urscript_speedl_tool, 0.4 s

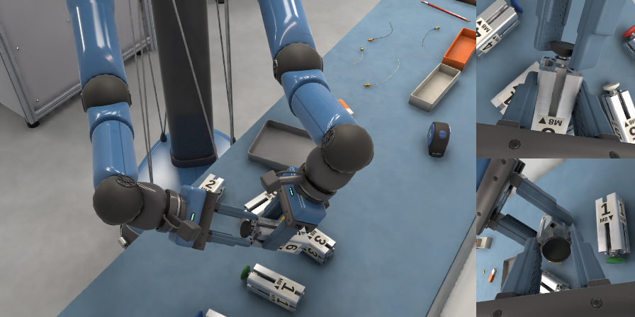R 9 717 509, 87 48 10, -24 61 -76, 35. L 53 737 516, -49 87 -8, -16 0 99, 40. Camera 870, 0 73 69, 100 0 0

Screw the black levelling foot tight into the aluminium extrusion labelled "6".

speedl(in_tool([-0.003, -0.004, 0.000, 0.11, 0.02, -2.13]), a=5) # right
rq_move(159) # right
speedl(in_tool([0.000, 0.000, 0.000, 0.00, 0.00, 0.00]), a=5) # left
rq_move(174) # left
